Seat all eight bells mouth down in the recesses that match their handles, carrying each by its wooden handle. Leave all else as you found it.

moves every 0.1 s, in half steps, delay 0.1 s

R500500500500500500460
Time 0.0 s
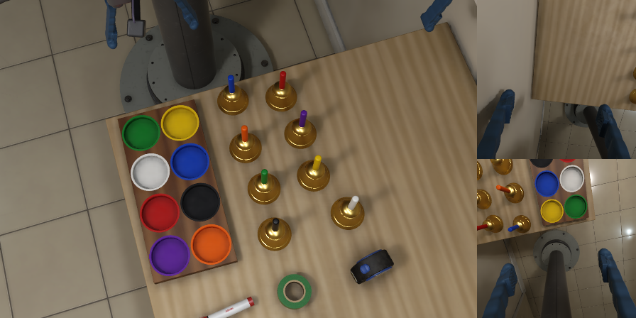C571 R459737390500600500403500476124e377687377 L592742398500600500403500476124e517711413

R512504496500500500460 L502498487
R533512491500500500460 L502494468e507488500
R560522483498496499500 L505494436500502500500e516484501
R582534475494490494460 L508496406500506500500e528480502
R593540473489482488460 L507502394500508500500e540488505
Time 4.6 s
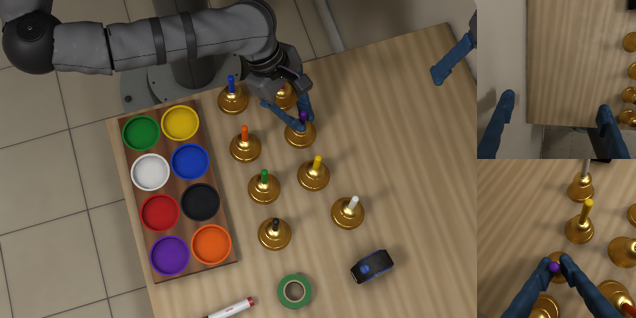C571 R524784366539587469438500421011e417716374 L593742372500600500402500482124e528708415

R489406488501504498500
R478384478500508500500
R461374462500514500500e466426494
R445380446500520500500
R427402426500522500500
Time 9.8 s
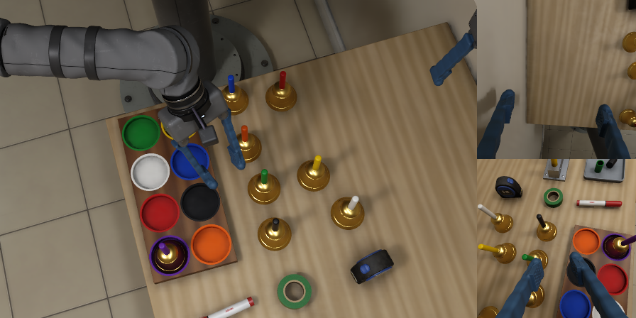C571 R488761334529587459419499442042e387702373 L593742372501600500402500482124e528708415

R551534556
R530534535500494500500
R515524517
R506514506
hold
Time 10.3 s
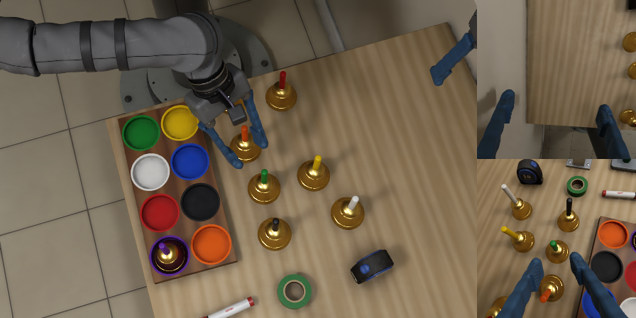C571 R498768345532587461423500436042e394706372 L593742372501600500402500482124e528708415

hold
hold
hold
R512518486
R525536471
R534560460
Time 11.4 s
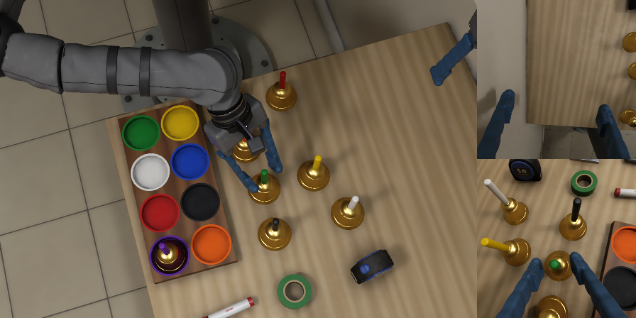C571 R505782338532587462424500436042e402714372 L593742372501600500402500482124e528708415

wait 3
R500500500500500500460
R500500500500500500460
R500500500500500500460
hold
hold
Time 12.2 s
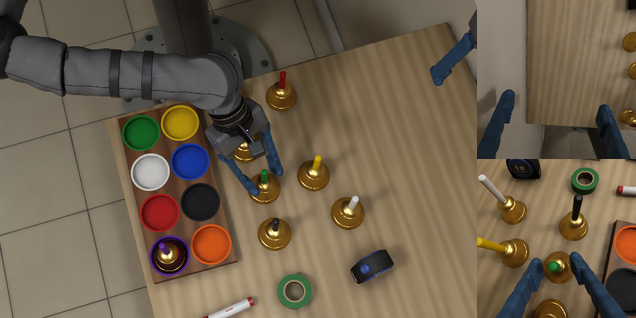C571 R505784338532587462424500436042e402716373 L593742372500600500402500482124e528708415

hold
R500498500500500500467
hold
hold
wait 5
R493476503
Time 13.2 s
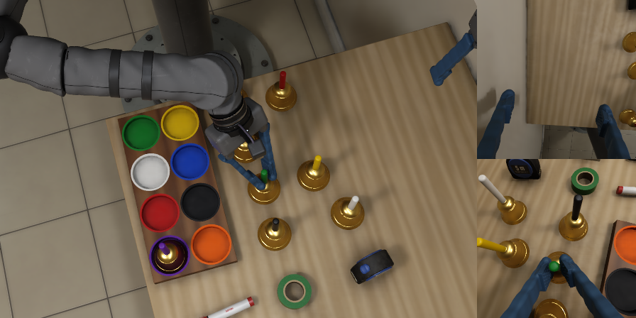C571 R506784338532587462424500436011e402716373 L593742372500600500402500482124e528708415

R480454508
R452432521500498500500e443464498
R420428536
R395436548500494500500
R380450556502492501500
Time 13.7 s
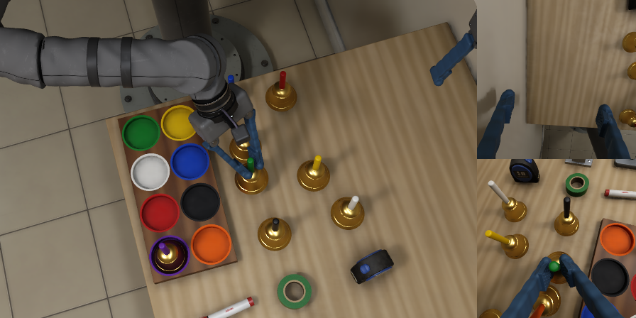C571 R497774341533586462424500435011e395711372 L593742372500600500402500482124e528708415

R372464558502492501500
R369476561502490501500
R367488562502490501500
R365498564502490501500
R365510564502492501500
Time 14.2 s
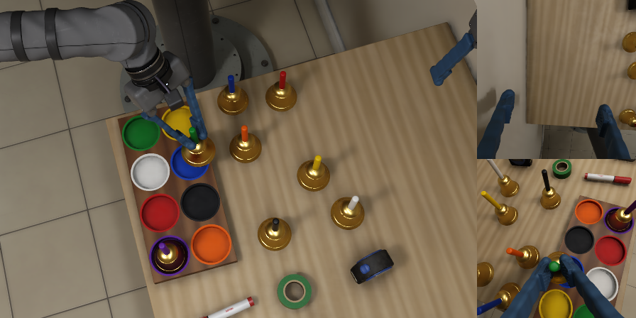C571 R472768353535586463428500430011e368706377 L593742372500600500402500482124e528708415

R369520561502492501500
R384532554502492501500
R404540546
R434542533502496501500
R459538521
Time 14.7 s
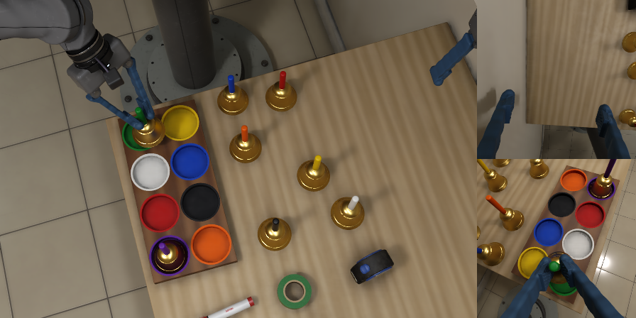C571 R450772364537586465432500427011e343708391 L593742372500600500402500482124e528708415

R481526511
R492514504
hold
hold
hold
hold
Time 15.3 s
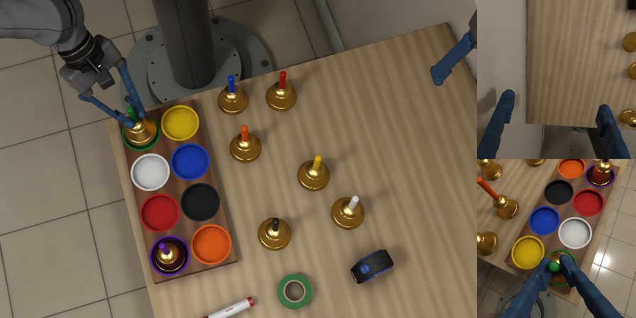C571 R445777366537587466432500426011e338710395 L593742372500600500402500482124e528708415

hold
R498500499
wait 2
R500510500
R500520500
R500528500
R500528500
R500520500
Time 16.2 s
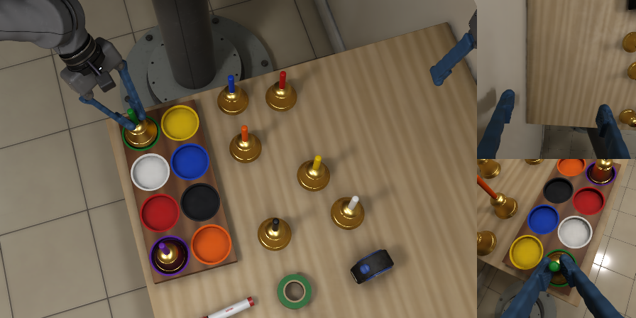C571 R445779366537587466432500426011e338712395 L593742372500600500402500482124e528708415

R500512500500500500531
hold
hold
hold
hold
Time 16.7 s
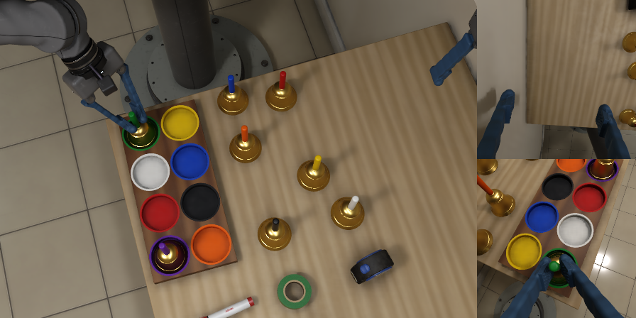C571 R445782366537587466432500426011e338713395 L593742372500600500402500482124e528708415

hold
hold
hold
R500476500
R506452499
R524422492
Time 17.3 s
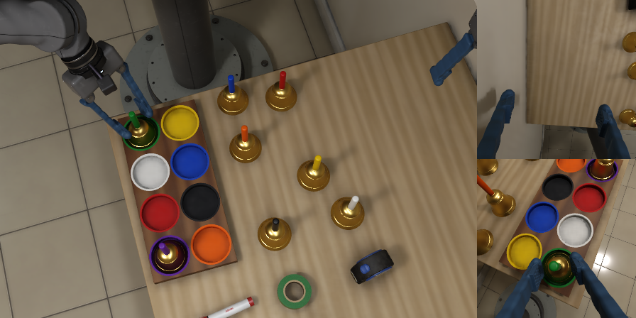C571 R445781366537587466432500426042e338712395 L593742372500600500402500482124e528708415

R547408484498500499500
R581416470497500498500
R607434463498500496500
R626458457498500496500
R634472455496502495500
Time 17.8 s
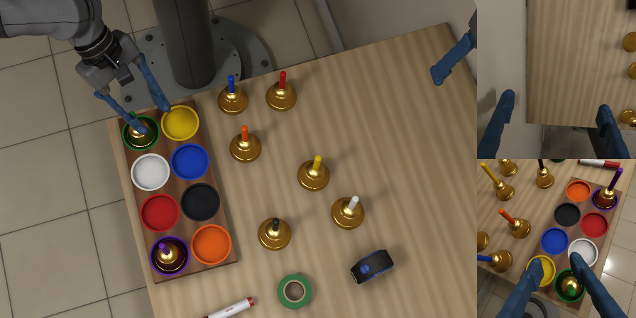C571 R455766362538586465432500426042e347706388 L593742372501600500402501482124e528708414

R637484455
R638490453496502495500
R638496453496500495500
R638498453494500494500
R638500453
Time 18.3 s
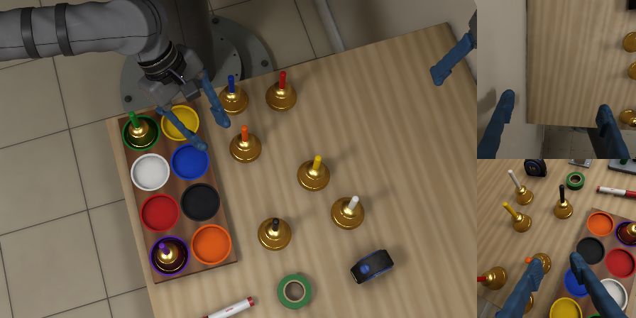C571 R485762352540584464432500427042e373704376 L593742372501600500402501482124e528708415

R636502452494502494500
R636504452494502494500
R636506452
R636508452493500496500
R633510452493500496500
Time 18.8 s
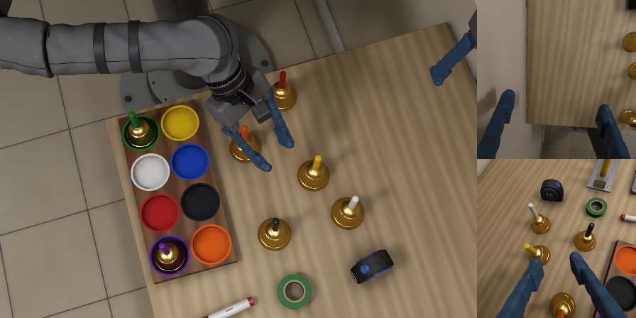C571 R513763342541582461431500427042e400706372 L593742372501600500402501482124e528708414

R620512458
R604516464496502495500e601530522
R573522474
R546526483
R521522490497500498500
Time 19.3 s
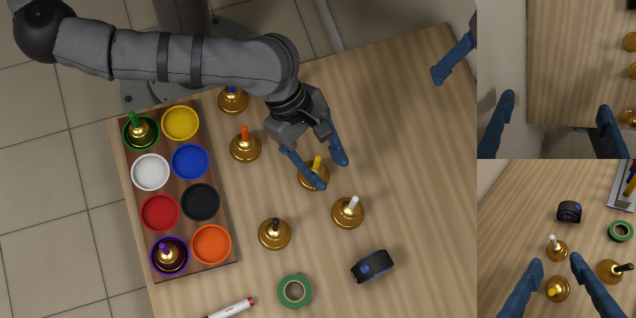C571 R534765335543581460431500428042e423710376 L593742372501600500402501482124e528708415

hold
hold
hold
hold
R516516484
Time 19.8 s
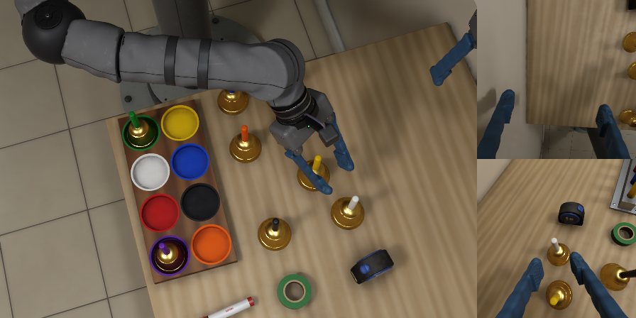C571 R536768333544580459431500428042e426712377 L593742372500600500402500482124e528708415

R533536469
R546560456
R550572454
R539572464
R526562476
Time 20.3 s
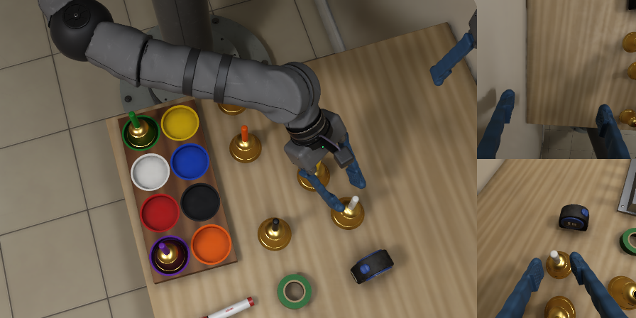C571 R543777327543580459431500428042e435717380 L593742372501600500402501482124e528708415

R513542487
R504524493
hold
hold
R500502500
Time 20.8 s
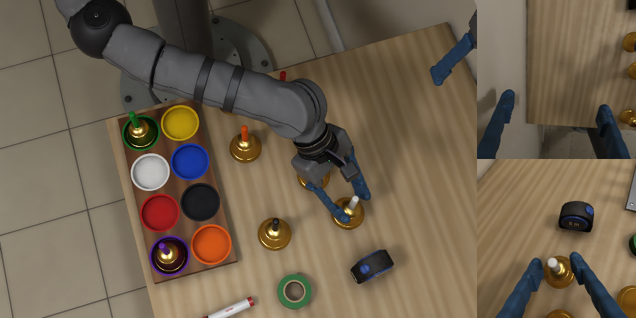C571 R545784324544580459431500428042e441722384 L593742372501600500402500482124e528708414

R500502500500500500460
R500500500500500500460
R500500500500500500460
hold
R500500500500500500460
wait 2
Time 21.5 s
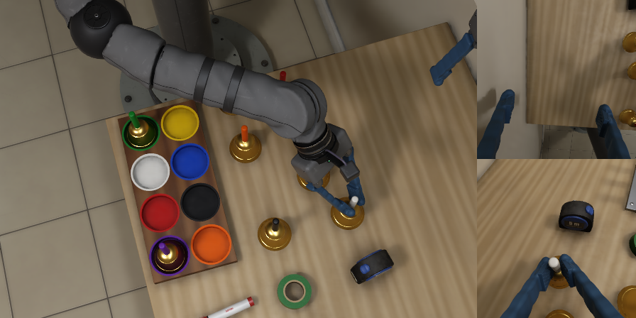C571 R545784324544580459431500428011e441722384 L593742372500600500402500482124e528708415

hold
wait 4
R494478501
R483456503
R456434509
R427426516
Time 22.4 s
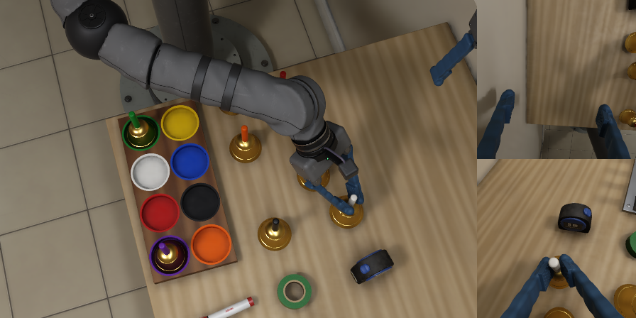C571 R545782324543580458431500428011e439721383 L593742372500600500402500482124e528708415

R399434521e377462451
R381446526
R370462528
R364474529
R362486530
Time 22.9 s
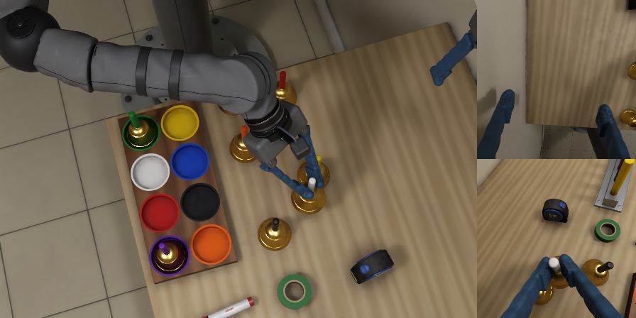C571 R523769329544579458431500428011e416713374 L593742372500600500402500482124e528708415

R362492530
R362498530
R362502530
R362506530
R362510530502502501500e364508529
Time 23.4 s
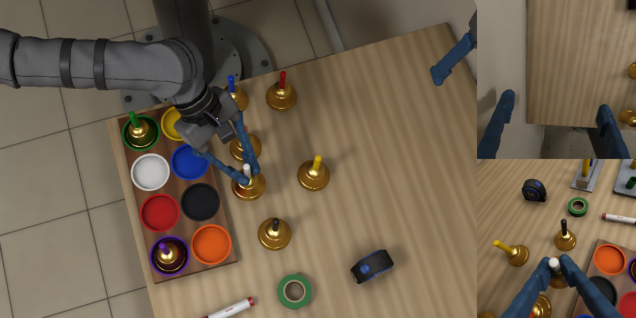C571 R495767335544579458431500428011e387710373 L593742372500600500402500482124e528708415

R362514530
R364518529
R364522529
R370524528
R382528524
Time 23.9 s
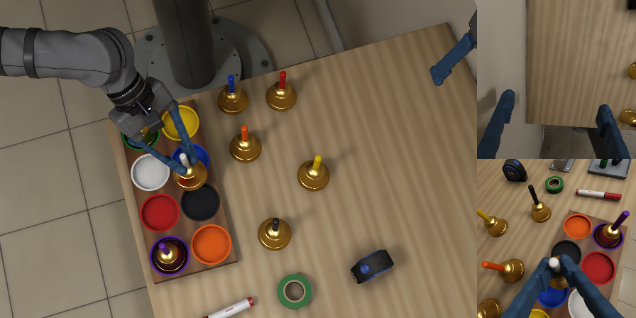C571 R468771342543580458430500428011e360712381 L593742372500600500402500482124e528708415

R401530522
R428530517
R452526511
R474518507
hold
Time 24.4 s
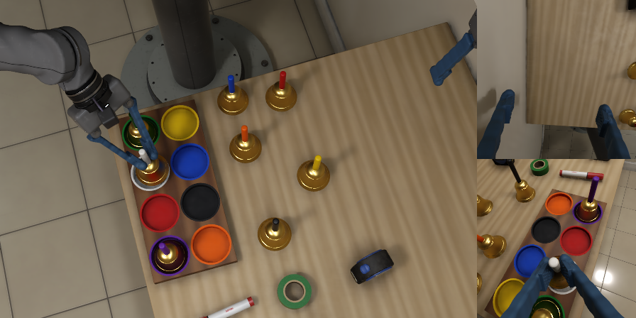C571 R451776345543580458430500428011e343714391 L593742372500600500402500482124e528708415

hold
hold
hold
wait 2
R500508500
R498518499
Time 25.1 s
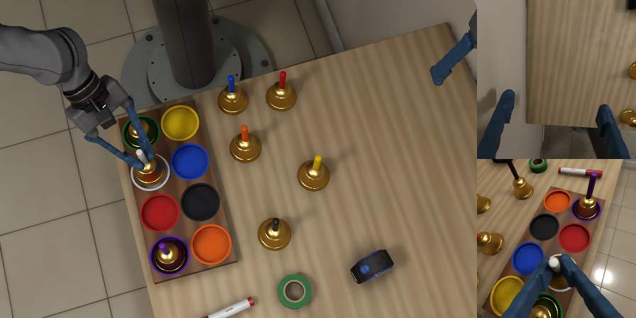C571 R450777346543580458430500428011e342714392 L593742372500600500402500482124e528708415

R498526499
R500528500
R500520500
R500512500500500500532
hold
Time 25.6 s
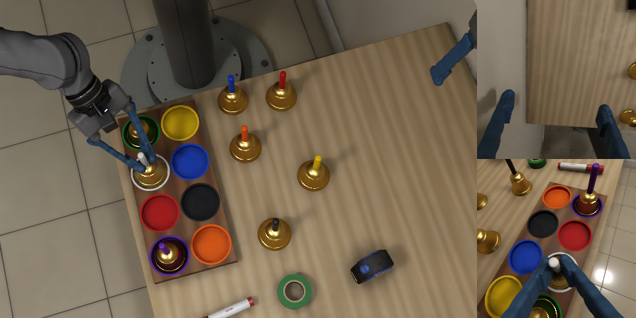C571 R450781346543580458430500428011e342716392 L593742372500600500402500482124e528708415

hold
hold
hold
R500502500
hold
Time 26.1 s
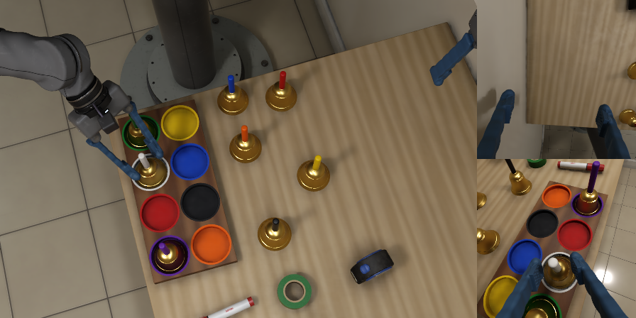C571 R450782345543580458430500428043e342716392 L593742372500600500402500482124e528708415

hold
hold
R500476500
R503448502
R513410506
R528386516503502502500
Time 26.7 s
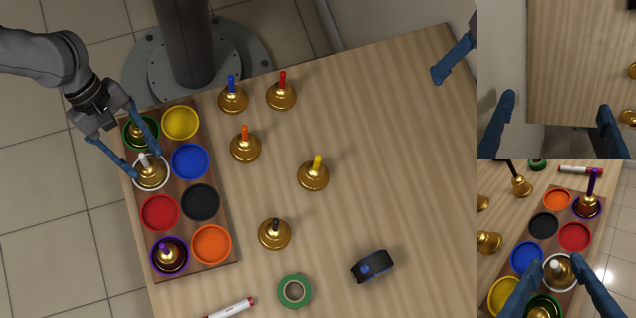C571 R450777346543580458430500428043e342715392 L593742372500600500402500482124e528708415

R552384530506502506500
R576396541507504507500
R598430554507504507500
R614464563507504507500
R621500567507504507500
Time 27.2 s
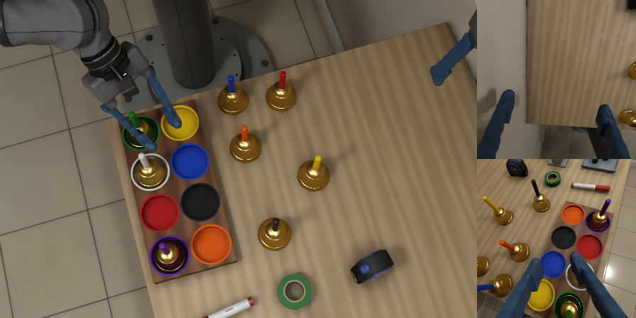C571 R463758353539583460429500430043e352705385 L593742372501600500402501482124e528708415

R621528567507504507500
R607544560506504506500
R589550550506502506500
R565548536
R542540524502500501500
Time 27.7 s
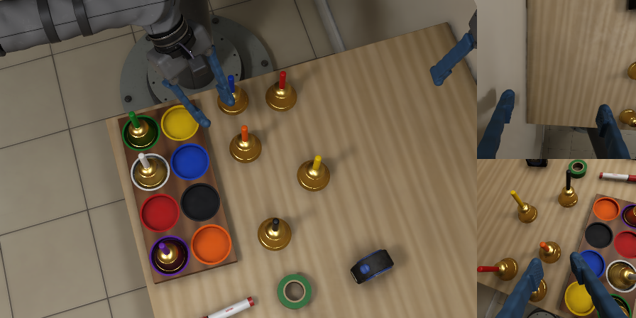C571 R484763364535586463427500432043e379703374 L593742372501600500402501482124e528708415

R522526515
hold
R503504502
hold
hold
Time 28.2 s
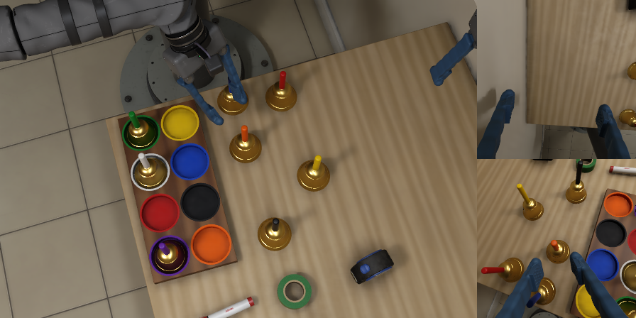C571 R490768367534587463427500432043e386706373 L593742372501600500402500482124e528708415

hold
R512518486
R525536474
R536560461
R540572459
R531572468
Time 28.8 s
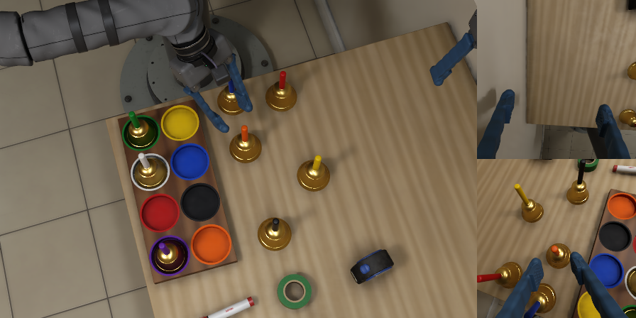C571 R493773363534587464427500432043e389709373 L593742372501600500402500482124e528708415

R519560479
R509540490
R503522495
hold
R500504500
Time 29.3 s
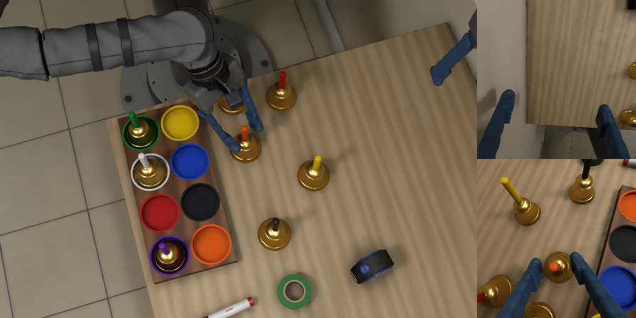C571 R497784359534587464427500432043e393715373 L593742372501600500402500482124e528708414

hold
R499500502500500500460
R500500500500500500460
R500500500500500500460
hold
R500500500500500500460
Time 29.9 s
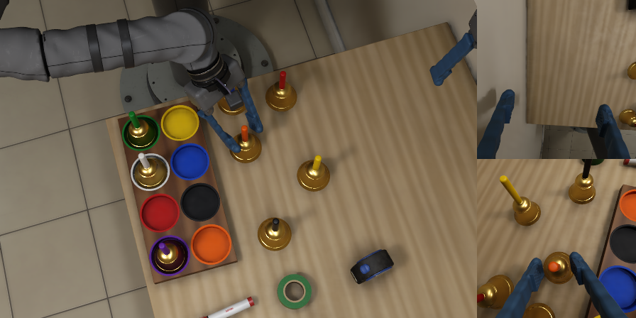C571 R497784359534587463427500432042e392716373 L593742372500600500402500482124e528708415

hold
hold
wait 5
R499478494
R496458485
R486436457500504500500
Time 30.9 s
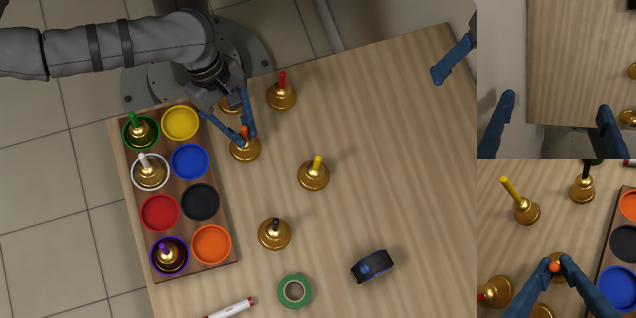C571 R497783359534587463427500432011e392715373 L593742372500600500402500482124e528708415

R476432428500508500500
R467438398500514500500
R462454381500520500500
R459474371498524499500
R456488369498524499500e490504500
